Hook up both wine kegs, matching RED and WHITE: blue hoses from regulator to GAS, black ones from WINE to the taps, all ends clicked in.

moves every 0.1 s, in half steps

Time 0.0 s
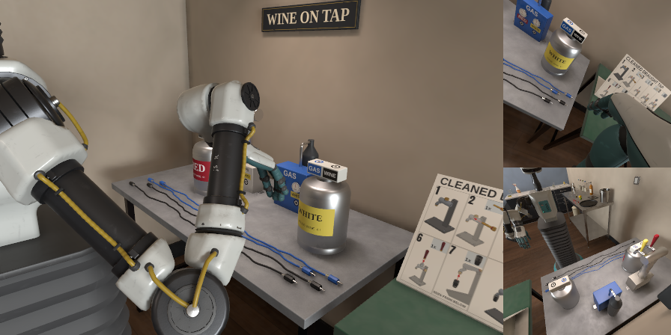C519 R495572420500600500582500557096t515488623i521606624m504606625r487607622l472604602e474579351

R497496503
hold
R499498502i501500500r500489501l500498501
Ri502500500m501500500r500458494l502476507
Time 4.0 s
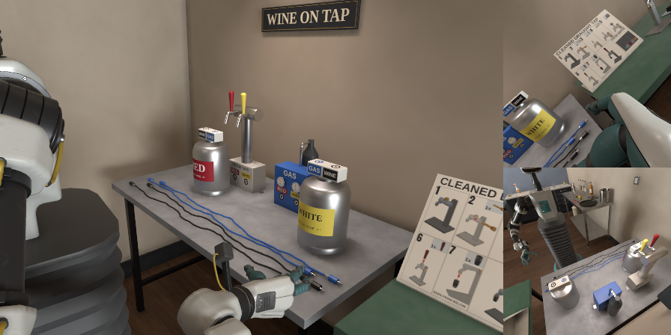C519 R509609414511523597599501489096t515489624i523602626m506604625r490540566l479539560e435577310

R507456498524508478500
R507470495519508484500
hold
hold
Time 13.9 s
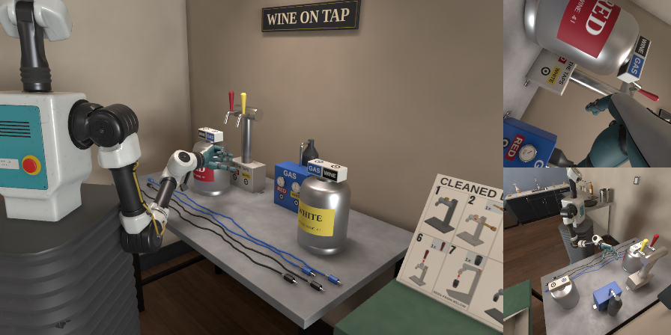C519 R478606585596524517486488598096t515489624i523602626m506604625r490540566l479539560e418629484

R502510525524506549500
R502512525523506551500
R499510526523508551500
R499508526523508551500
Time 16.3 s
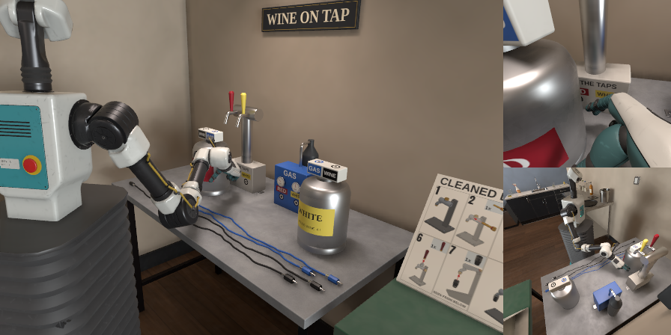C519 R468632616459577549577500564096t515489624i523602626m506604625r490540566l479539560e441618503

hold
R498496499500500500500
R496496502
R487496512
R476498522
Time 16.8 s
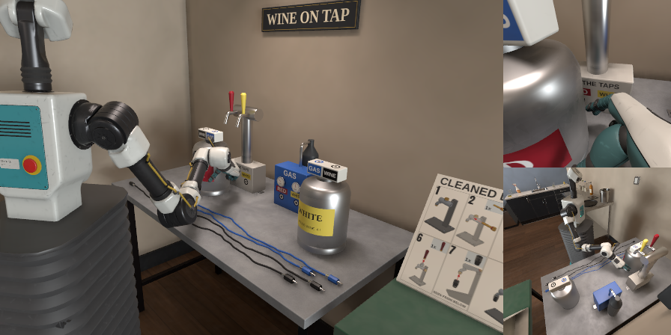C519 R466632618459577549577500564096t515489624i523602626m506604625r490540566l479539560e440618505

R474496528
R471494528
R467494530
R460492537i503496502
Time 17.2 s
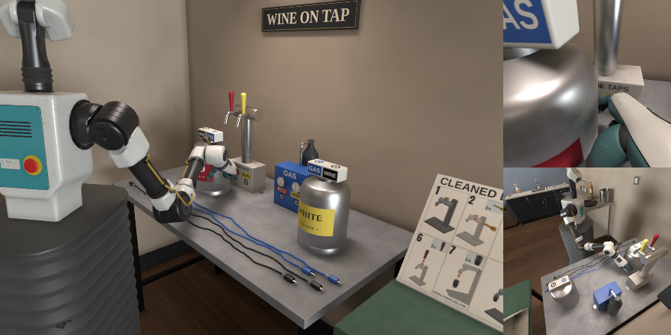C519 R464632622460577549578500563096t513488623i518610622m506605625r490540566l479539560e435618510

R446490551t502508502i506492503m500496500l500500499
R432490565t505511504i506490504r500500498l500500498
R420490576r500500497l500500497
R412494582
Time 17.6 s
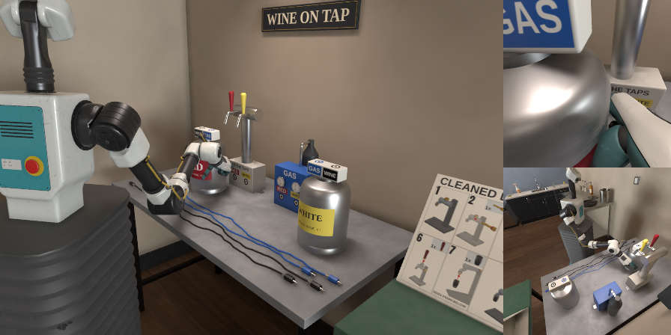C519 R457631632460577549578501563096t500482618i516616619m503610624r490540564l479539558e427615519

R416492581m503491502
R423490579r500501499
R421500577l500500499
R428488575r500501499
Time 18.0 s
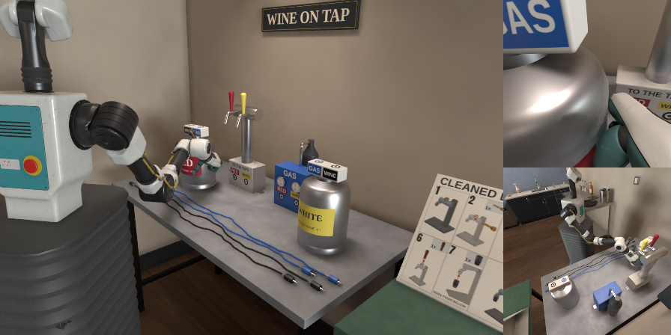C519 R444632645459577548577501564096t500480617i518615620m504608624r490541563l478539557e419609530

R425494576r500500499
R423492576
R423494579r500500499l501501499
R423494579
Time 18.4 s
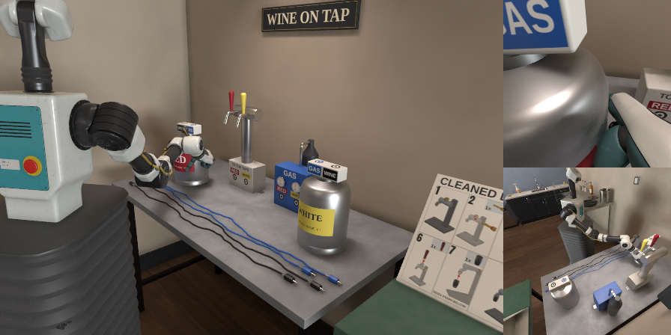C519 R436631655459577549576501564096t499478616i519614620m504608624r490541562l479540556e413601539

R425496576
R428498570r500500499
R438494558
R499502502
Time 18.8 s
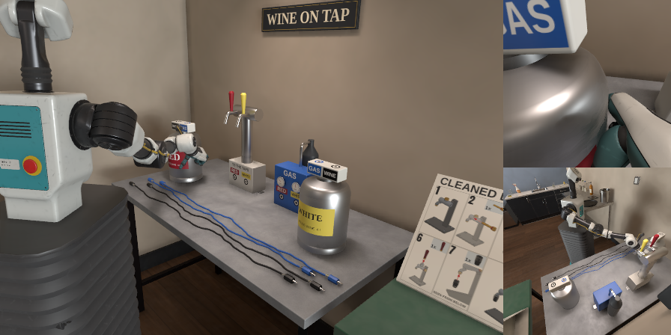C519 R427632666458577549576501565096t500479617i520614620m505608624r490541561l479540555e410586549

hold
Rt511516507i502490504
Rt503513505
hold
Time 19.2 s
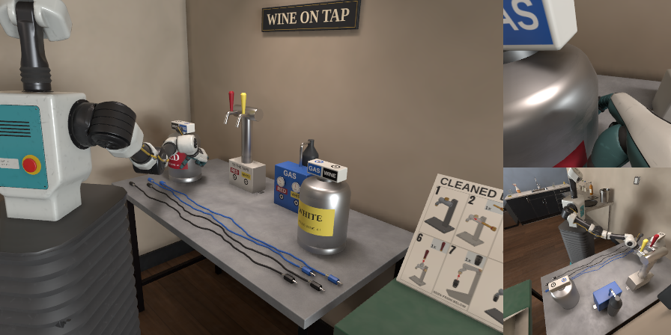C519 R429632664458577548576500565096t508485621i523608623m506601626r490541561l479540555e411591546

Ri502494502l500500499
R493490505t502510503r500501499
R484488513t504508503r500501498l500500498
R475484521t505506502i502497501m500501500
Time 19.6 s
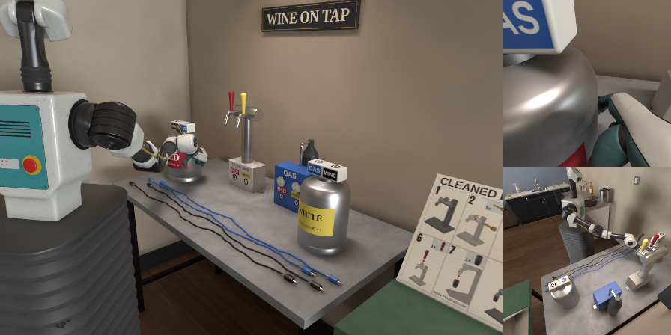C519 R429632665459577548576500564096t503486621i523607624m506601626r490542559l479540554e411590547

R467482527t508505503i502497501m500502500l501500500
R461482530t511505503i502497501r500499501l500500501
R458480528t516506505i501496502r500499502l500500502
R468484513t519508506r500499502
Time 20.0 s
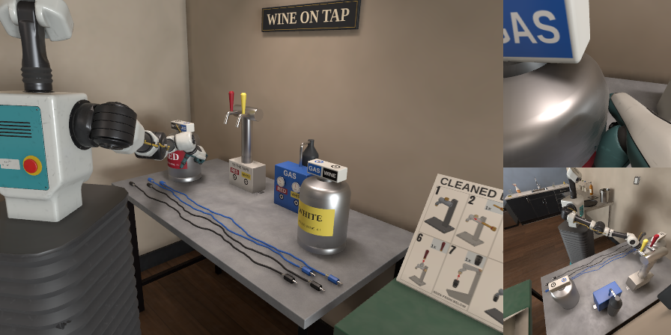C519 R427631668459578548576501565096t495483617i521612622m505605625r490541560l479540555e410580552

R481490497t520511507i502492503m501497500
R497494485t519513508i503490504m501496501r499500500
R509494471502502501500
R518496463t512511506i501490504
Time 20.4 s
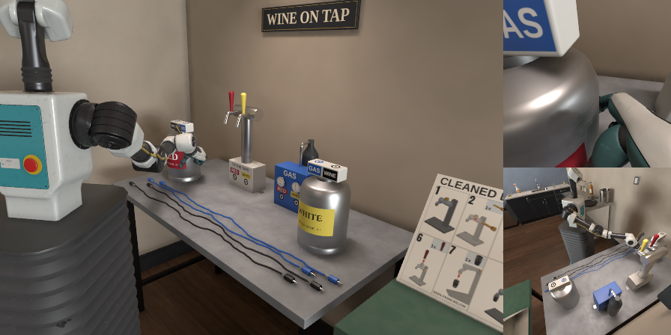C519 R427631665459577549576500565096t508488623i523609623m506602626r490541561l478540555e410590547

R522496461t504509503m501497500
R519498471t499507502i502493503m500497500r500500501
Rt503496499i501500500m500503499r501498504l501498503
Ri500502499
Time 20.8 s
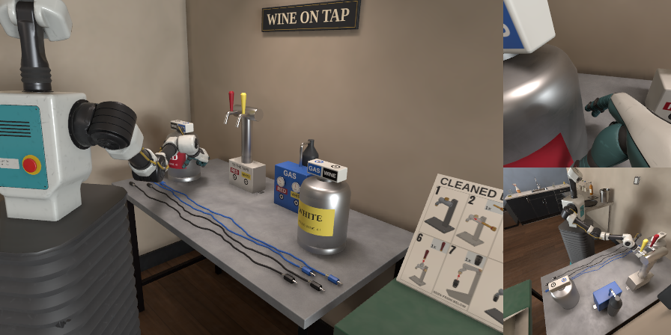C519 R431631660459577549577500564093t512494624i525602625m507601626r490540563l479539557e411597542

Rt504494499r500499503
Rm500502500l500500501
Rr500501501l500501501
R507494485t500512501i500487501m500489500r500501501l500501501
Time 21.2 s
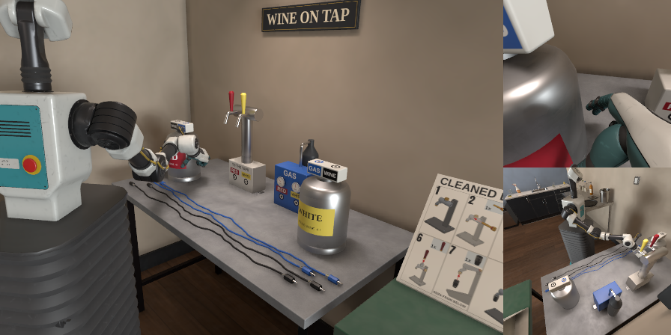C519 R431631660459577549577500564096t515490624i524604625m507604625r490540565l479539559e411597542

R525488461t500514501i500485501m500488500
R530464446500500497500t500512500i500487500m500488500
R514420449495500493500t500509500i500489500m500488500
R493404444489500488500t500511500i500489500m500488500
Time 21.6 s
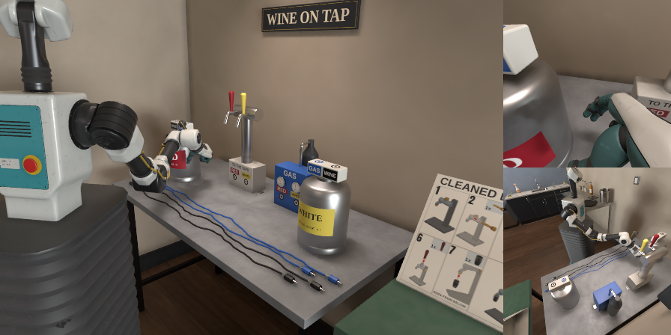C519 R436621650461579548577499564065t515506625i524585626m506587625r490540566l479539559e412604536

R474432423479500485500t500513500i500488500m500488500
R465472408473498485500t500510500i500488500m500488500
R466494411472498487500t500509500i500493500m500488500
R475502434479500490500t500509500i500495500m500495500
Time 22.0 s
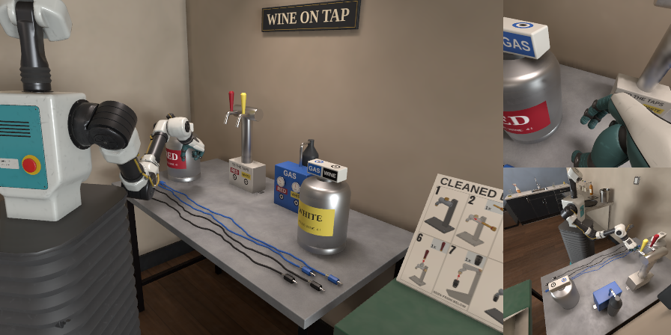C519 R430616632470589533577502564038t515519625i524572626m506572625r490540566l479539559e404608532

R484500466488500495500t500503500i500496500m500496500
Rt500504500i500497500m500498500
Rt501509498i499494499m500494499r500500499
Rt500502500i500499500m500499500r499500500
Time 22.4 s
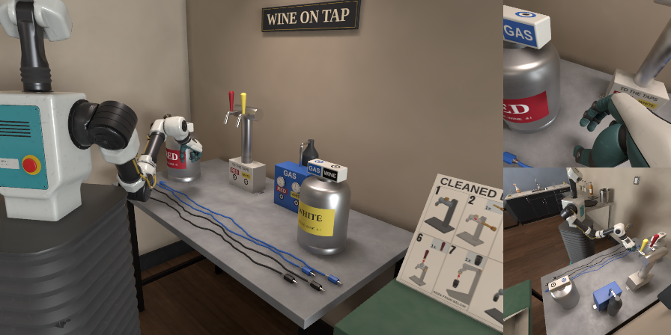C519 R429616629471591530577503564026t515527624i523567625m506568625r490540566l479539559e402609531

Ri500501500r500500501
Rr500500501
R497494497
hold
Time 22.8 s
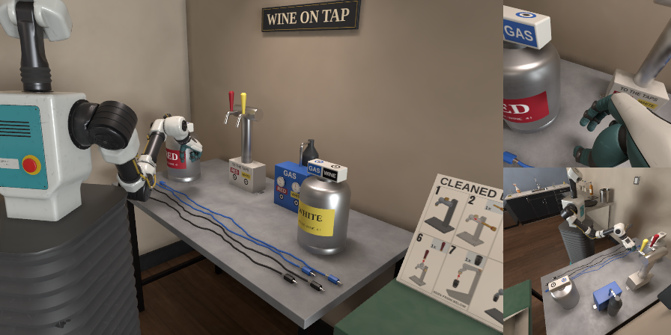C519 R429616629471591530577503564030t515524625i524569625m506569625r490540566l479539559e402609531

R497496497
hold
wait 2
B501507500
B503520500
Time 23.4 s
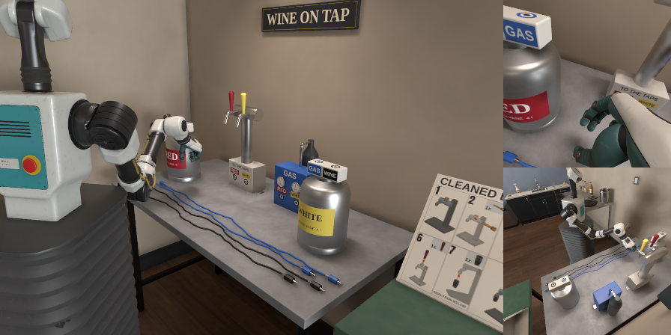C519 R428616629470590531577504564030t515524625i524569625m506569625r490540566l479539559e401609531

B505535499
B507548499
B508555499
B509557498
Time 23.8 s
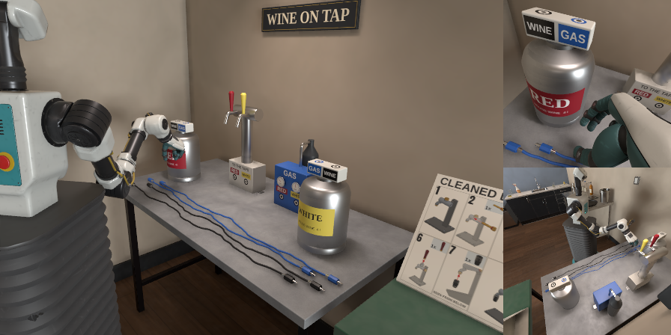C519 R410616635471591530577503564030t515524625i524569625m506569625r490540566l479539559e382608537

B508555498
B507549499
B505538499
B504524499
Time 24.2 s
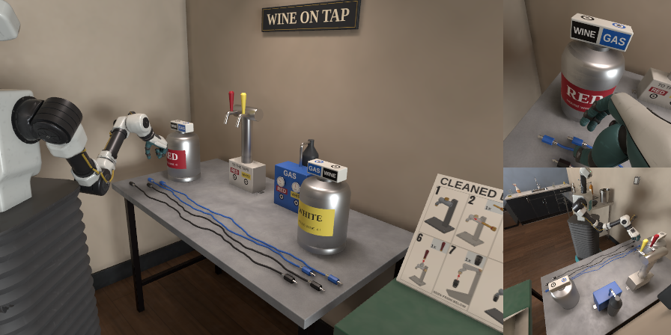C519 R390616641471591531577503563030t515524625i524569625m506569625r490540566l479539559e363609543

hold
hold
hold
hold
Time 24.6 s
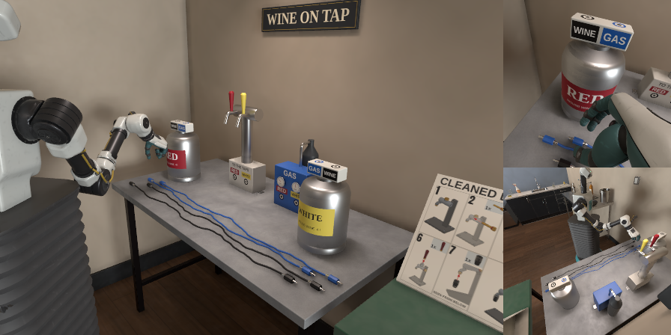C519 R390616641471591531577503563030t515524625i524569625m506569625r490540566l479539559e361609543

hold
hold
hold
hold
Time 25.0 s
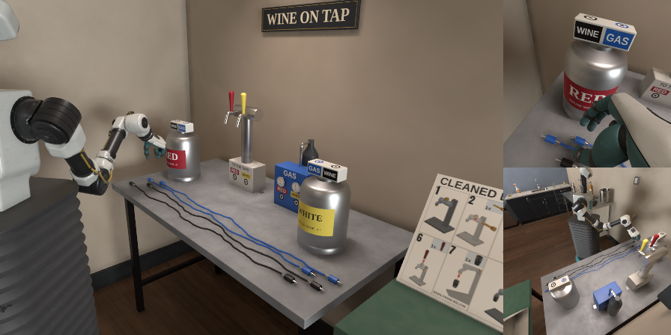C519 R389616642471591531577503563030t515524625i524569625m506569625r490540566l479539559e361609543

hold
hold
R498500496498500499500
R505516488488498490500
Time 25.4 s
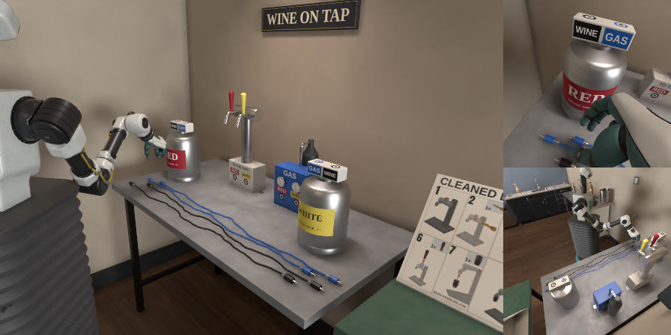C519 R389617641472591529577503563030t515524625i524569625m506569625r490540566l479539559e361609543

R513534482480498480500
R513550490478498473500
R513560503482498469500
R511554515491496471500
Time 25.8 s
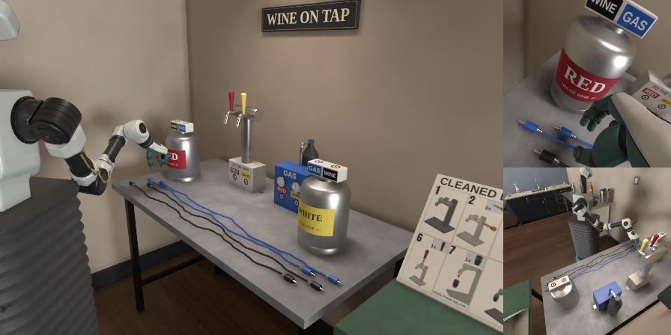C519 R393629640490598516576497565030t515524625i524569625m506569625r490540566l479539559e359609543

R509542518498496477500
R504524511500498487500
hold
hold
hold
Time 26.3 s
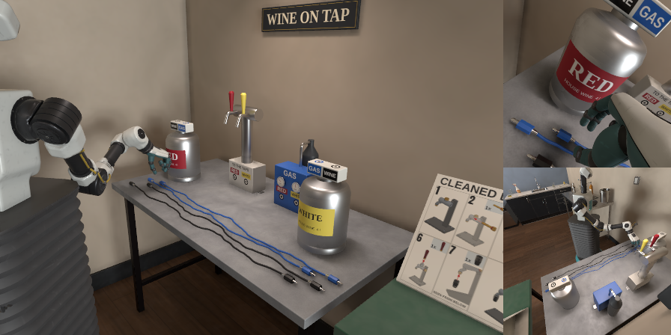C519 R395633642498599515575492566030t515524625i524569625m506569625r490540566l479539559e359609543

R505518510t500502500i500499500
R513540522t500507498i500498499m500497499r500500499
R515552523t500503500i500497500m500497500
R509548518502498501500t500506499i500498500m500497500
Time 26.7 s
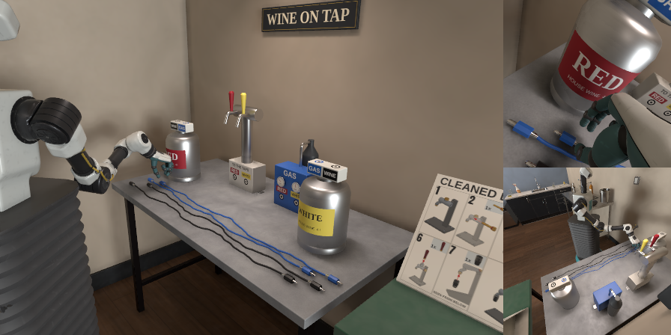C519 R397639645498599515575492566025t515528624i524568625m506568625r490540566l479539559e362608545

R502540510t501510498i500496500m500496499r500500497l500500497
R500528506t500498500i500499500m500499500r500500501l500500501
R499512502t500495501m500501500r500500501l500500501
hold
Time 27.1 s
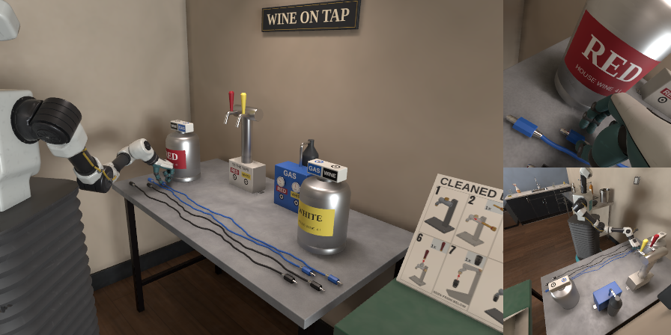C519 R398648648497599515574492566020t515530624i524565625m506565625r490540566l478539559e363607545

hold
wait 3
R500498497
hold
hold
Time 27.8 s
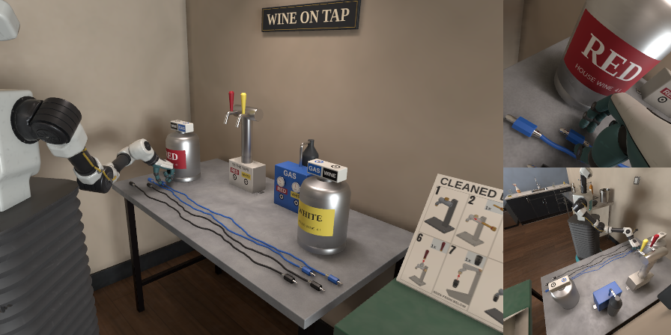C519 R398648648497599515574492566024t515527625i524566625m506567625r490540566l478539560e363607545

hold
R498498499
R498500499
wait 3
R497500497
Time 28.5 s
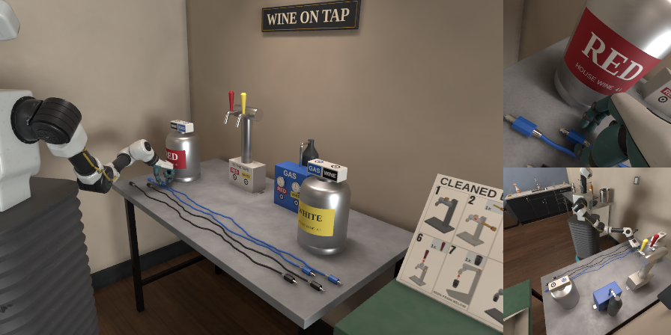C519 R398649648497599515574492566024t515527625i524566625m506567625r490540566l478539560e364607545

hold
R497500497
R497498500
hold
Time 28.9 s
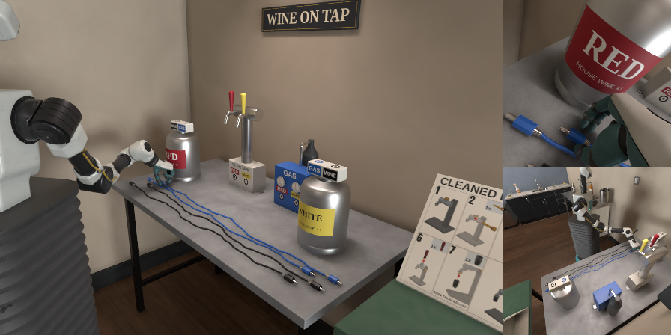C519 R398649647497599515574492566024t515527625i524566625m506567625r490540566l478539560e363608545

hold
R498498499
R498500499
hold
hold
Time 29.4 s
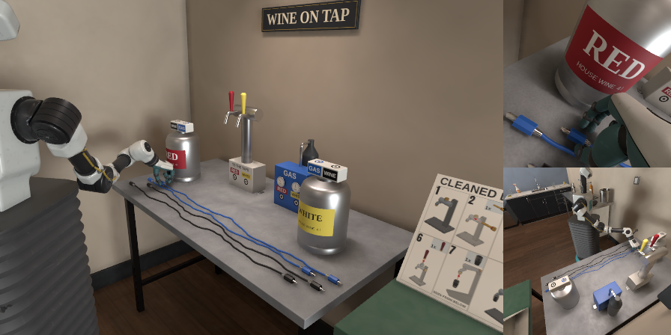C519 R398649648497599515574492566024t515527624i524566625m506567625r490540566l478539560e364607545

R497504497500502500500
R497506497500504500500
hold
hold
R494504495t501502500
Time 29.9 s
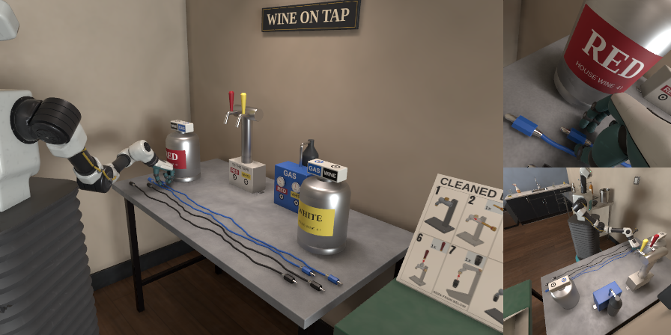C519 R398649647497599516575492565024t514527624i524566625m506567625r490540566l478539560e363607545

R492502494t501506499i500498500m500498500r500500499l501500499
Rt500505500i500496500m500496500r500501500l501500500
Ri500496500m500496500r500501500
Rt500503500i500496500m500495500r500500501
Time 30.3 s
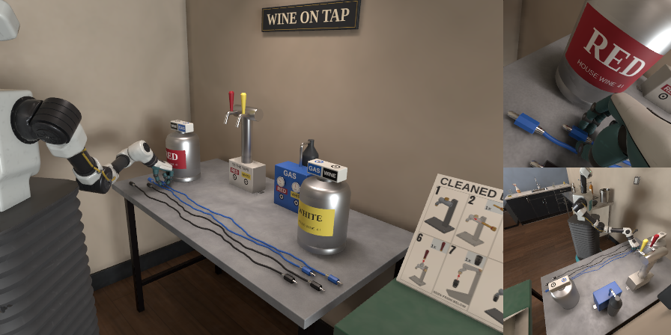C519 R397650647497599515575492565016t515532624i524563625m506563625r490541566l479539559e363608545

Rt500504500i500495500m500495500
Rt500499500i500501500m500495500
R497498497t501503499i500498499m500499499r500500499
Rt501510497i499494498m500496498r500500498l500500498
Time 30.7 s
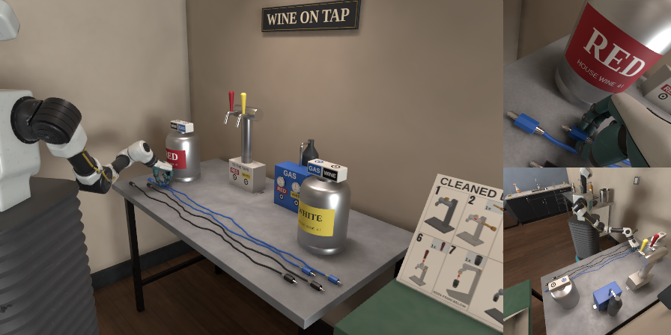C519 R397650647497599515575492565014t515532624i524562625m507560626r490540566l479539560e363608545

Rt502516496i499491498m499493497r500500497
Rt501514496r500500497l500500497
Rr500500497
Rt502514495i498491497r500500497l501500498
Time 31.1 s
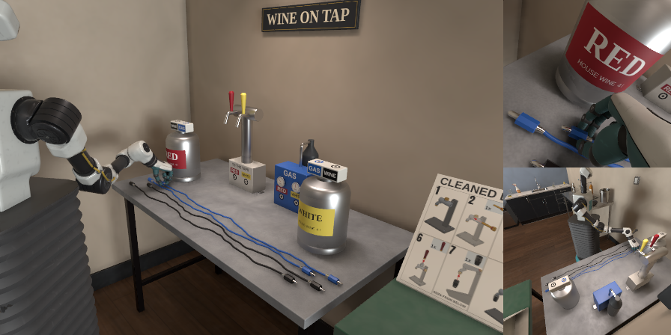C519 R397650647497599515575492565010t515535624i524561626m506558625r490540562l479539556e363608544

R498494499r500500497l501501498
R498474499t502515495r500500497l501501498
R500446497501502498500m500494497r500500497l500500498
R502414491503504497500l500500498
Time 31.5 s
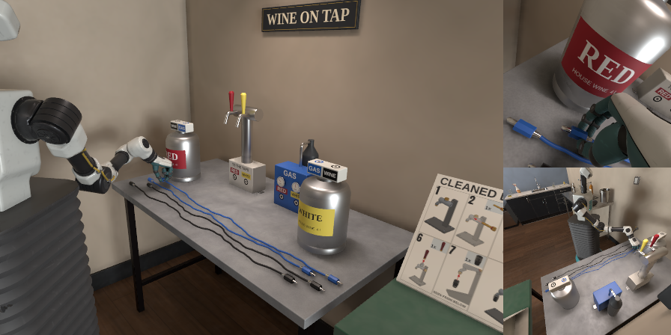C519 R397645647497599516576492565010t515535624i524561626m506559625r490540560l479540554e362608545

R506394484503506497500r500501497l500500498
R513382469508512496500
R522380456511518493500
R527384450512520492500r499501499l500501499
